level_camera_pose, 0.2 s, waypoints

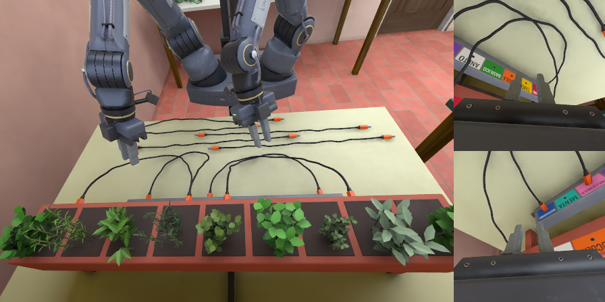R -299 411 320, -19 94 -27, 82 0 -57, 24. L 56 438 374, 23 91 -34, 82 1 57, 24. Base. Camera 583, -8 78 61, 100 10 0
R425603330481594473582500443024 L514610343523591466582501557024 B500500500

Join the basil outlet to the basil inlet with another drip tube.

R431605334478594475576500435024 L526611346527591469576500565024
